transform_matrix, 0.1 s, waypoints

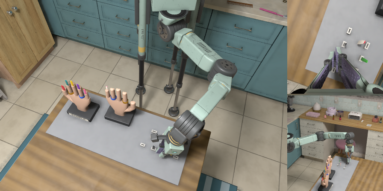R 822 -99 53, -1 -25 -97, -100 7 0, 2. Camera 1144 -201 919, -57 4 -82, 6 100 1
matrix: -0.067 -0.998 -0.014 0.822 -0.966 0.069 -0.250 -0.099 0.251 -0.003 -0.968 0.053; gripper: 0.002

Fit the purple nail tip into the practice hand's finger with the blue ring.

matrix: -0.068 -0.998 -0.014 0.813 -0.966 0.069 -0.250 -0.107 0.251 -0.003 -0.968 0.089; gripper: 0.000
